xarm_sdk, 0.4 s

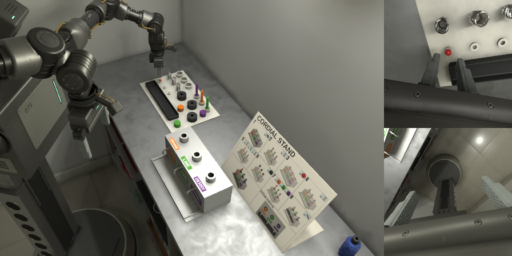R 381 -140 510, 0 0 -100, 0 -100 0, 110. L 274 715 66, 0 0 -100, 29 -96 0, 28. Base. Camera 752 -681 1171, -15 68 -72, 98 21 0
right.set_servo_cartesian([380.8, -140.3, 510.3, -180.0, 0.0, 0.0])
right.set_gripper_position(850)
left.set_servo_cartesian([274.4, 714.8, 66.1, 179.9, 0.1, 17.0])
left.set_gripper_position(217)
base.move(0.0, 0.0, 0.0)

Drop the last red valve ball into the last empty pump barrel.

right.set_servo_cartesian([380.5, -140.1, 510.4, -180.0, 0.0, 0.0])
left.set_servo_cartesian([274.0, 714.1, 42.1, 179.9, 0.1, 17.0])
base.move(0.1, 0.0, 0.0)
